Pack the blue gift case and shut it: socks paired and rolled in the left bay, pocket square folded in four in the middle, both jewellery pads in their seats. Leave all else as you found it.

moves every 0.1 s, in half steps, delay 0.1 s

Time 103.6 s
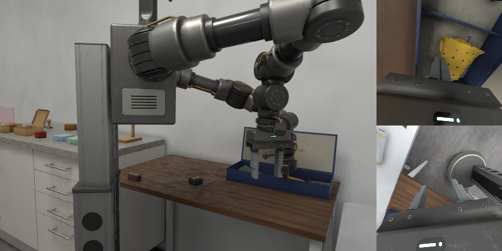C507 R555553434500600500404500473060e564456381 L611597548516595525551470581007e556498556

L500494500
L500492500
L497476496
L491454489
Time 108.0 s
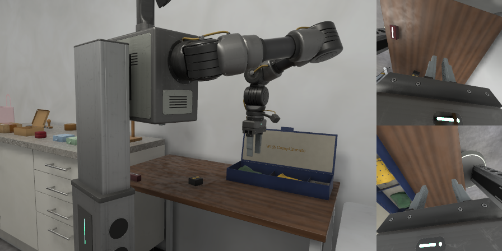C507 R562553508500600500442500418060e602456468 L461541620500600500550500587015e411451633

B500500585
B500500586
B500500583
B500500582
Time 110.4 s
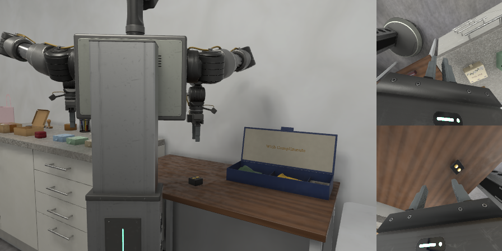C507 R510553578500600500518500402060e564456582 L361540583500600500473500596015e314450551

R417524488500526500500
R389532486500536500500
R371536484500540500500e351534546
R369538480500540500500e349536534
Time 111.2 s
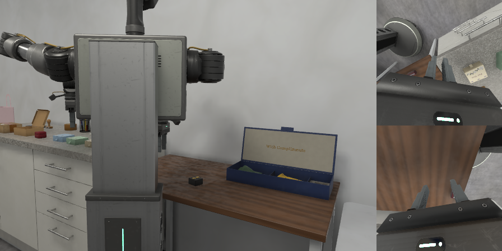C507 R466567571500600500470500405054e518468595 L361540583500600500473500596015e314450551

R377548483500536500500
R385554484500534500500
R409548487502526502500
R438538492502518502500e444530479
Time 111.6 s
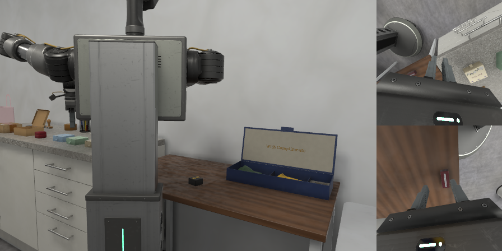C507 R442577568501600499447500415054e494479591 L360540583500600500473500596015e314451551

R472520497e473514489
R492508499e489506495
hold
hold
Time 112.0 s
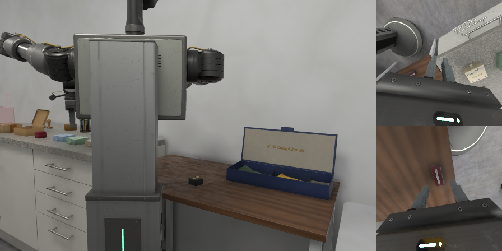C507 R437580567500600500443500418054e486483588 L360540583500600500473500596015e314450551

hold
R502512502
R504526502500502500500
R508544503
R510556503e513562494
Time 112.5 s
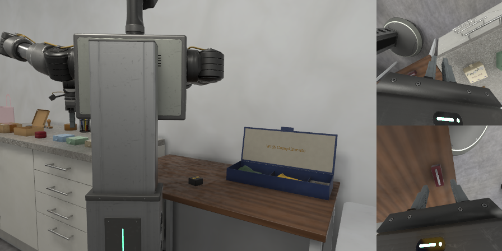C507 R437583567500600500443500418054e486485588 L360540583500600500473500596015e314450551

R508556501e517562494
R504548500
R500532500
R500522498500500500460
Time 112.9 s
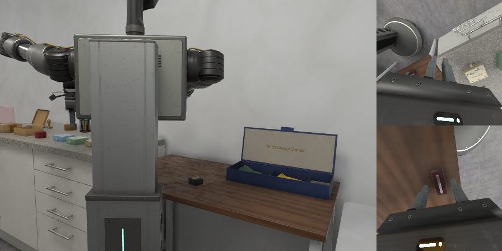C507 R438593568500600500442500418054e488496587 L361540583500600500473500596015e314450551

R500512500500500500460
R500508500500500500460
R500504500502500500464
hold
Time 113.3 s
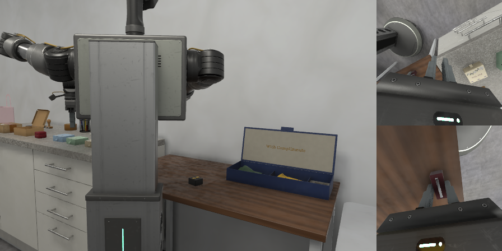C507 R438596568500600500442500418027e488498586 L360540583500600500473500596015e314450551

hold
R502482500
R510456501
R535428508500504502500
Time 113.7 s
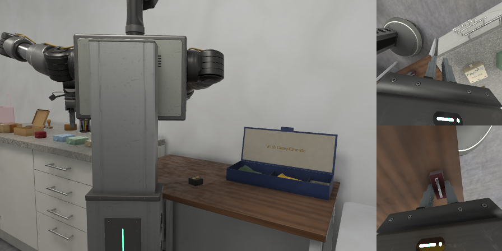C507 R438596568500600500442501418027e488498586 L360540583500600500473500596015e314450551

R567414516498506500500
R596424524498510500500e595438534
R615446528498510500500e611446528
R629464532500512500500
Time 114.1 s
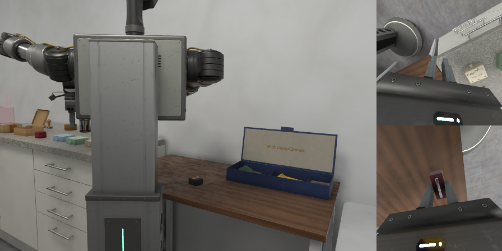C507 R449581571500600500439500421027e500487592 L360540583500600500473500596015e314450551

R631474532500512500500
R631476530498514500500
R632478524498516498500
R633480518500520498500e640472477
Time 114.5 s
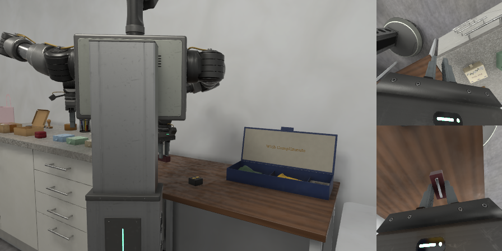C507 R475574577499600500433499426027e528480594 L360540583500600500473500596015e314450551

R634484510500526498500e641476465
R633486500500530500500e643482451
R636488492500534500500e641486437
R635490484500538500500e636484426
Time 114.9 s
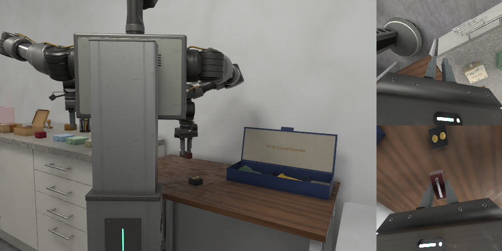C507 R502571579499600500421500439027e556476587 L360540583500600500473500596015e314450551

R636490478500542500500
R632492476498542500500
R632492476498542498500
R632494474500542498500
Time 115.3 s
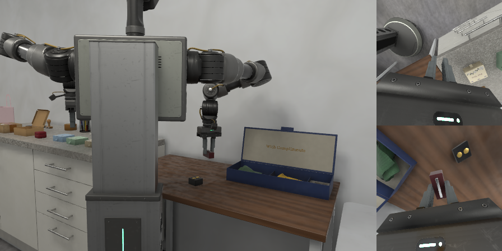C507 R529569576499600500407499463027e584473569 L361540583500600500473500596015e314451551

R632494474500544498500e595492369
R634492476500544500500e581492365
R634492476500544500500
R630494474500542500500
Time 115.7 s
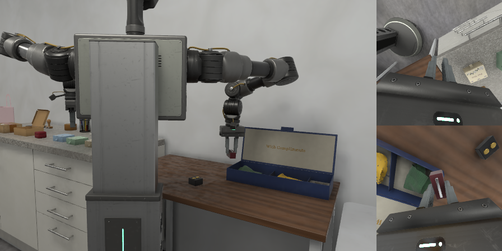C507 R556567571499600500400499492027e604472543 L361540583500600500473500596015e314450551

R626492477500540498500
R601494482500532498500
R568496486500522498500
R535498494500512498500
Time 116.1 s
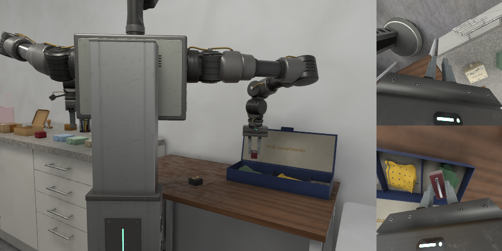C507 R580566566499600501402499519027e612474520 L361540583500600500473500596015e314450551

R512498499
hold
hold
hold
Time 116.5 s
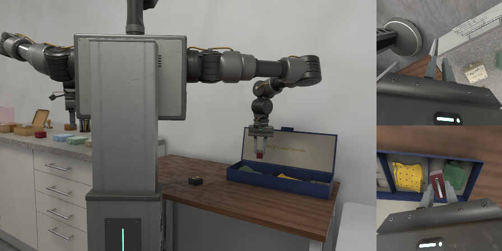C507 R585566565500600501403500524027e613474516 L360540583500600500473500596015e314450551

hold
hold
R500500502
hold
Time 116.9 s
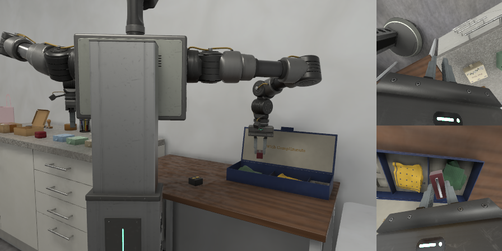C507 R585566565500600501403500524027e613474516 L361540583500600500473500596015e314450551

hold
hold
B500500496
B500500483
B500500465
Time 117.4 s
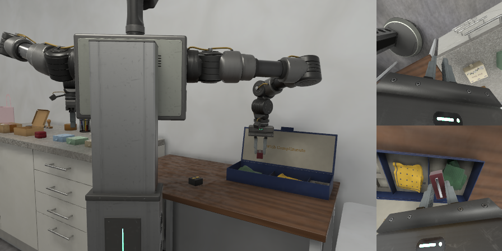C507 R585566565500600501403500525027e613474516 L361540584500600500473500596015e314450552

R502500498 L504498500 B500500449
L506498501 B500500439
R502502496500502502500 B500500435
B500500439
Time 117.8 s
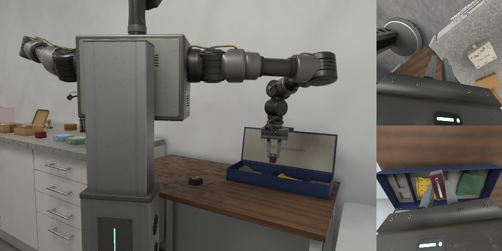C507 R597566543500600501408500540027e616474495 L379540597500600500489500599015e325450570

R498498498500500500500 B500500449
B500500462
R498498502 B500500480
R500500504
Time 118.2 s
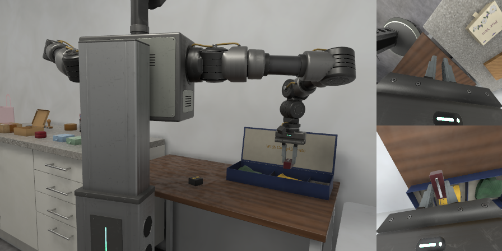C507 R604566522499600501415499552027e616474469 L395540606500600500502500600015e340450589

R497500506 L496500500
R498498504
L498500500
hold
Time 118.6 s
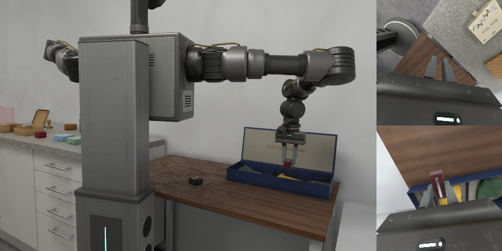C507 R604566523500600501415499553027e616474468 L395540606500600500502500600015e341450590

hold
hold
hold
R518502504
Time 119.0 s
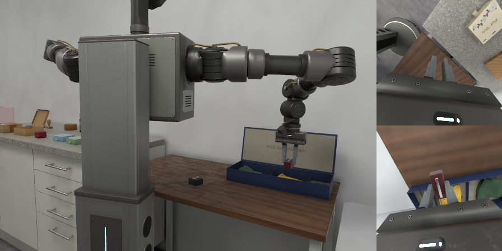C507 R604566523500600501415499552027e616474468 L395540606500600500502500600015e341450590

R541504509
R575510515
R602514521500502500500
R618518526
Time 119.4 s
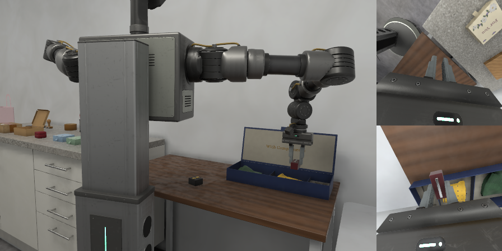C507 R614567525499600500415499552027e616474469 L395540606500600500502500600015e341450590

R616524526498502498500
R594536522
R567548512
R537558507
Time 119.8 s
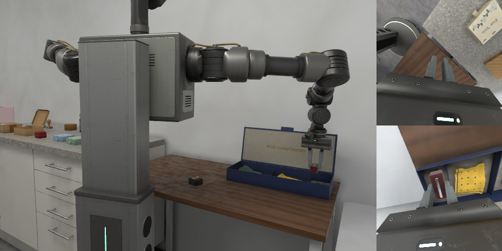C507 R635573530499600499415499553027e617475478 L395540606500600500502500600015e341450590

R518562502e500516536
R506554501
R502536500
R498520500
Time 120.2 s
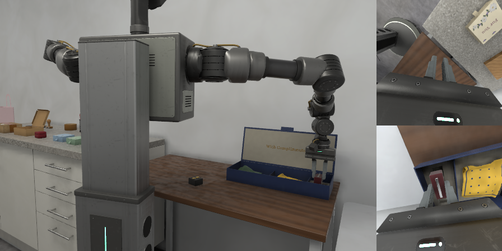C507 R639584531500600500415500553027e616478486 L395540606500600500502500600015e341450590

R498510500
hold
hold
hold
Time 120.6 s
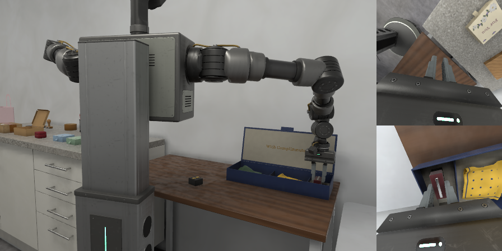C507 R638586531500600500416500553027e616480487 L395540606500600500502500600015e341450590

hold
hold
R500498498
hold
R500500498
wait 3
R500502500
R500506502
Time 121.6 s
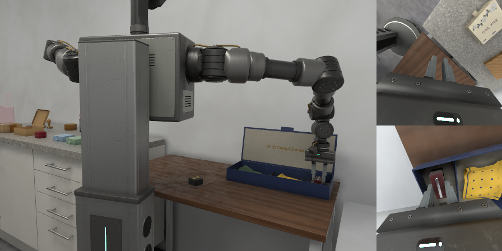C507 R639586530500600500416500553027e616480487 L395540606500600500502500600015e341450590

R502510502
R502512502
R500512502
R498510500
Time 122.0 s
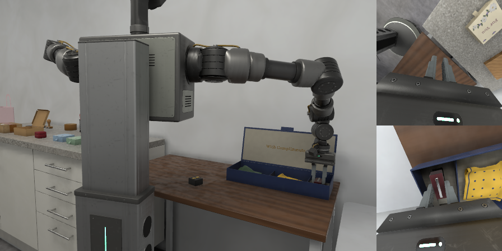C507 R639589531500600500416500553027e616481488 L395540606500600500502500600015e341450590

R500510500
R500510500
R500510500
R500510500
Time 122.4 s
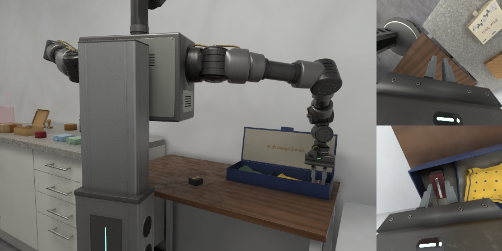C507 R639591531500600500416500553027e616482489 L395540606500600500502500600015e341450590

R500510500
R500510500
R500510500
R500510500
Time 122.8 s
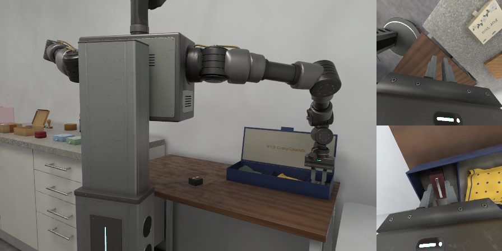C507 R639593531500600500415500553027e616483490 L395540606500600500502500600015e341450590

R500510500
R500510500
R500510500
R498510500
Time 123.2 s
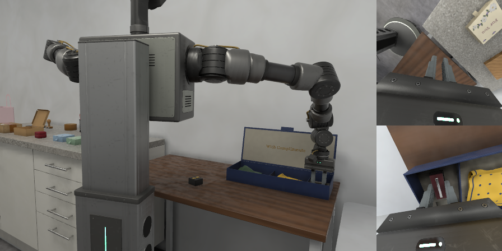C507 R639595531500600500416500554027e615484491 L395540606500600500502500600015e341450590

R498510500
R500500500
hold
hold
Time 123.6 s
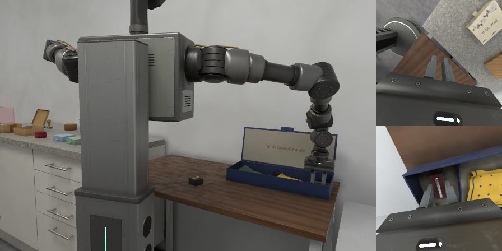C507 R639595531500600500415500553027e615485491 L395540606500600500502500600015e341450590

hold
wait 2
R498500500500500500510
hold
hold
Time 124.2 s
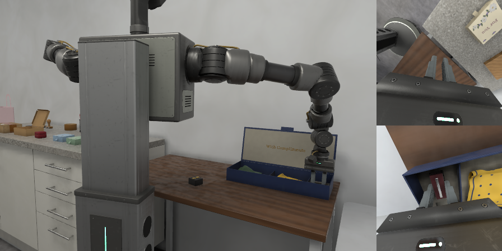C507 R639595531500600500416500554027e615484491 L395540606500600500502500600015e341450590

R500498500
hold
hold
R500494500
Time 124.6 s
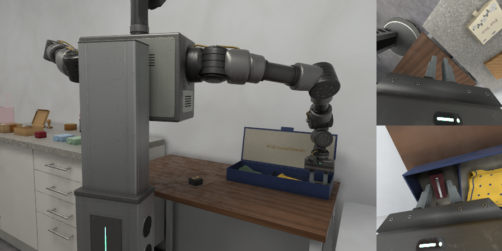C507 R639595531500600500416500554037e615484491 L395540606500600500502500600015e341450590

R500474500
R498446500500498500500
R492410501502494500500
R473392505502488500535
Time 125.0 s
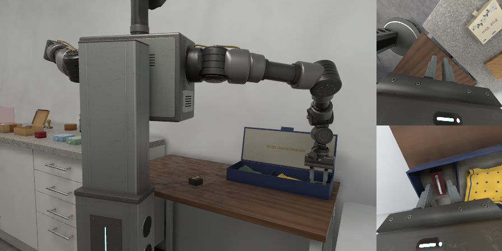C507 R639592531500600500415500553037e616482488 L395540606500600500502500600015e341450590

R436402512502478500500
R401434520502468500500
R378468525502462500500
R366490528502460502500e502492516
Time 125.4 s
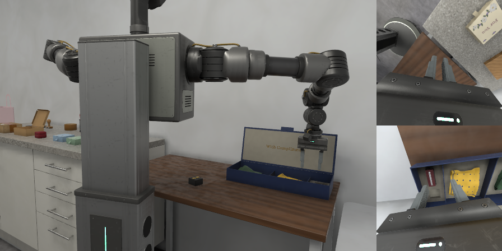C507 R627572533500600502409499541062e617475479 L395540606500600500502500600015e341450590

R362502527502460502500e500496534
R360502527502460502500e500494550
R358502527504460502500
R359502529504460502500
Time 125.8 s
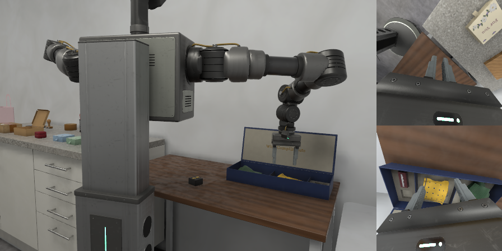C507 R604571538500600503402499518072e616474484 L395540606500600500502500600015e341450590

R359502529504460502500
R362502527502460502500e476502614
R362502527504460500500
R360502527504460500500
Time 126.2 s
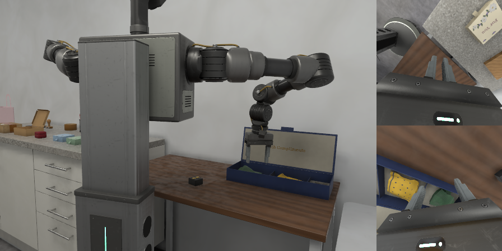C507 R573571544498600506401498487072e614475503 L395540606500600500502500600015e341450590

R360502527504460502500
R364502528502462502500e422510642
R364506528504462502500
R364512528504462500500
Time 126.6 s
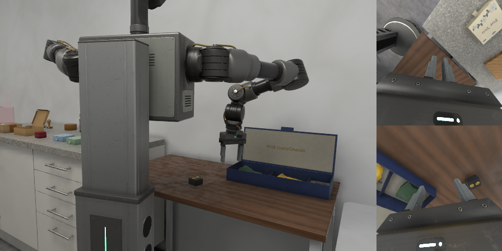C507 R545572550496600507408499460072e602477531 L395540606500600500502500600015e341450590

R368524524504466500500
R378536523502472500500
R407540517502480500500
R440532511502488502500
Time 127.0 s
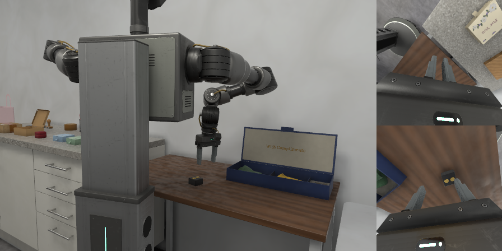C507 R519576555494600508420500440072e579484555 L395540606500600500502500600015e341450590

R471518505502494502500
hold
hold
hold
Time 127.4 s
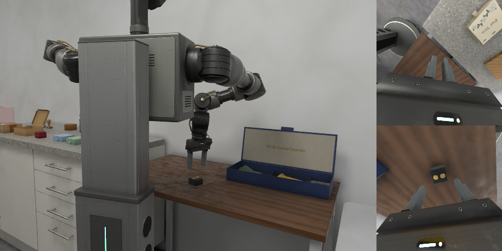C507 R511581556493599508424500435072e571489559 L395540606500600500502500600015e341450590

R500502500
R500512500
R500526500e496512500
R500542500500498498500e494530497
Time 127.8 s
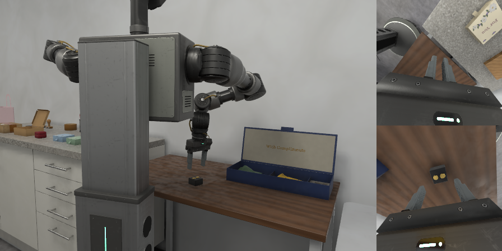C507 R511581556493599508424500435072e572490559 L395540606500600500502500600015e341450590

R498554500e495544493
R498554500500498500500e499546488
R500544500
R500532498
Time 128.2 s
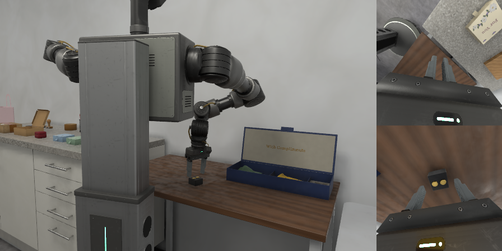C507 R510591557493599508424500434072e570497558 L395540606500600500502500600015e341450590

R500522500500500500460
R500512500500500500460
R500508500500500500460
R500504500500500500460
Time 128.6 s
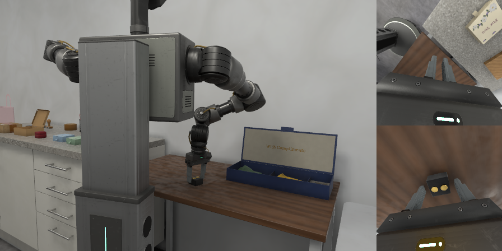C507 R510596557493599508425500434068e571501556 L395540606500600500502500600015e341450590

R500500500500500500460
R500500500500500500490
R500500500500500500490
R500500500500500500490
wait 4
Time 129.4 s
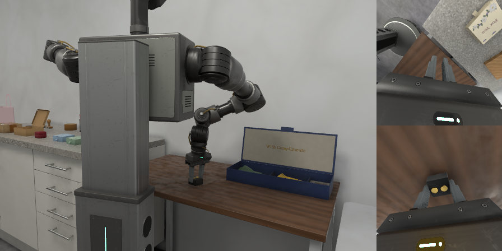C507 R510597557493599508425500434047e571501556 L395540606500600500502500600015e341450590

R500476498
R504450498
R518414500500504500500
R540396499500510500500
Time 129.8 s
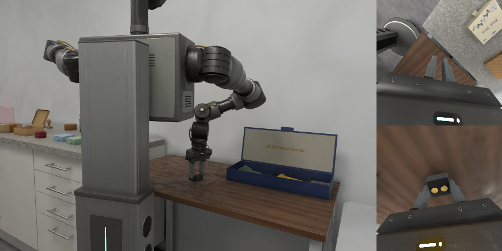C507 R511590556493599508424500434047e571498557 L395540606500600500502500600015e341450590

R575404495500520500500e570406468
R608434491500530500500
R632464492498536500500
R640484491498536500500
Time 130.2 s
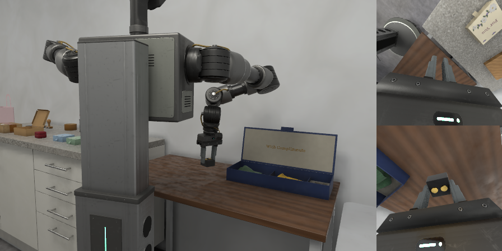C507 R527573556494599509415500447047e584482551 L395541606500600500502500600015e341451590

R640494491500536500500
R640498491500538500500e585484367
R638498491500538498500e570484374
R638496491500536498500e555484380
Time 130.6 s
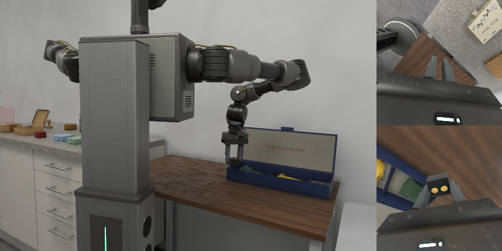C507 R555572554496599510404499470047e605478525 L395540606500600500502500600015e341450590

R640496491500536498500e542488388
R640498489500538500500e528492399
R638498491500538500500e521494414
R638498491500536498500e515494427
